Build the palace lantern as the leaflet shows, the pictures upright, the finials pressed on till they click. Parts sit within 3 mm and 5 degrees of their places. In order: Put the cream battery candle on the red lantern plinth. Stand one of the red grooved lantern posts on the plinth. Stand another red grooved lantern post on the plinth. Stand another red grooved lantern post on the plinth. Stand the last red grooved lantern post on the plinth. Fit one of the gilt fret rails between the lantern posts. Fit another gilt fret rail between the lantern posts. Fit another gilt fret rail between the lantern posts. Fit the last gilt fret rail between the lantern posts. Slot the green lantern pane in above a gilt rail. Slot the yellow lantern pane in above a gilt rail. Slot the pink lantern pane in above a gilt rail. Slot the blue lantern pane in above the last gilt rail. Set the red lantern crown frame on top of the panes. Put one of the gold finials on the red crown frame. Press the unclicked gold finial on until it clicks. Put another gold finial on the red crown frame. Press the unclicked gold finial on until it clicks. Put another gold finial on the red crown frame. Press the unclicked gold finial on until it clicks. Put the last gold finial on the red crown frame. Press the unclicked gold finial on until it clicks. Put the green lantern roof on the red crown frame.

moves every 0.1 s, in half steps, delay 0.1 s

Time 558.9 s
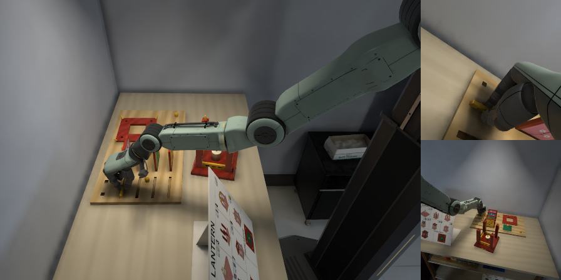C541 R431703418497600503400497509000t519541650i522565651m508552590r487548579e542618402

R503504501r500500496
R503484501i501496498m500500496
R504456499m500500496r500500497
R504426499t501508498m500500496r500500497
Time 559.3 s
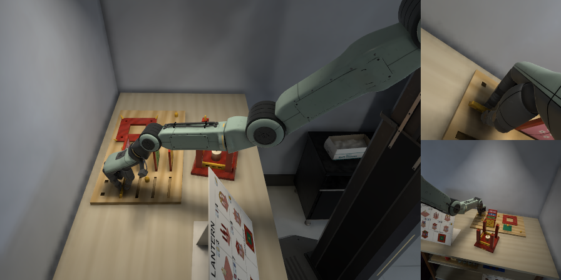C541 R431701419497600503400497509000t519540649i522562650m508552585r487548576e545620401

R503406501500502500500
R512404509499508498500m500500496r500501497
R523412515499514498500
R537430527499524498500
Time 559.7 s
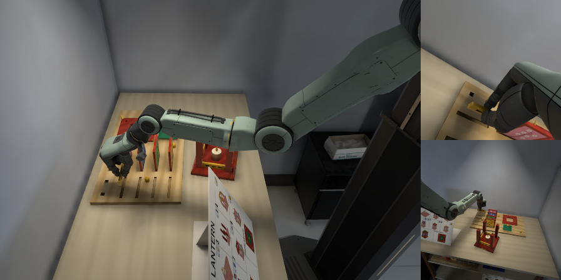C541 R433681420497600503401496513000t519540649i523562650m508552580r487549572e550624400

R553452534499532498500m500501499r500501498
R561468538499536498500
R561478539499538498500
R559482540501538497500
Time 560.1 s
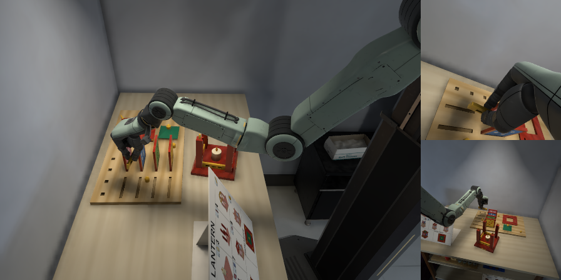C541 R445671427497600503407496537000t519540649i523562650m508553578r487550570e560630399

R559482540501538497500
R559482540499538498500
R561480539499538498500
R561480539501538497500
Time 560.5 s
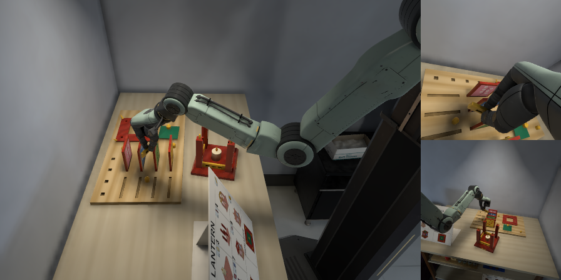C541 R458667436498600503422497562000t519540649i523562650m508553578r487550569e567634398

R561482539501538497500
R559482540501538497500
R559482540501538497500
R559480540501538497500t502509498i500498499r500501500
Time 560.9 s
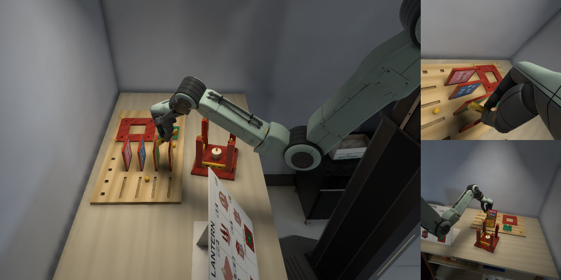C541 R472663444499600503443497582000t519540649i523562650m508553578r487550569e571636398

R561480539499538498500
R562482541499538498500
R562482541501538497500
R561480539501538497500
